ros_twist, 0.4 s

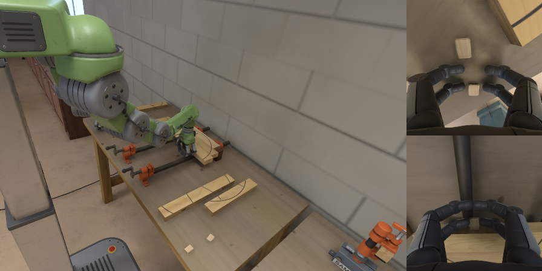R 569 53 63, 0 0 -100, -1 100 0, 0, tips 18 -8 130, 18 5 130, -18 16 131, -18 -16 131. L 317 614 0, 0 0 -100, -67 -75 0, 32, tips 18 24 131, 18 -24 130, -18 -24 130, -18 24 130. Base. Camera -58 -734 807, 59 62 -52, 77 -62 13

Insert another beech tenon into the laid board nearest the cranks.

right_twist: {linear: {x: 0.021, y: 0.000, z: 0.001}, angular: {x: 0.00, y: 0.00, z: 0.00}}
right_gripper: {position: 0.000}
right_thumb: {thumb_x: 0.000, thumb_y: 0.000, thumb_z: 0.000}
right_index: {index_x: 0.000, index_y: 0.000, index_z: 0.000}
right_middle: {middle_x: 0.000, middle_y: 0.000, middle_z: 0.000}
right_ring: {ring_x: 0.000, ring_y: 0.000, ring_z: 0.000}
left_twist: {linear: {x: 0.000, y: 0.000, z: 0.000}, angular: {x: 0.00, y: 0.00, z: 0.00}}
left_gripper: {position: 0.032}
left_thumb: {thumb_x: 0.000, thumb_y: 0.000, thumb_z: 0.000}
left_index: {index_x: 0.000, index_y: 0.000, index_z: 0.000}
left_middle: {middle_x: 0.000, middle_y: 0.000, middle_z: 0.000}
left_ring: {ring_x: 0.000, ring_y: 0.000, ring_z: 0.000}
cmd_vel: {linear: {x: 0.000, y: 0.000}, angular: {z: 0.000}}
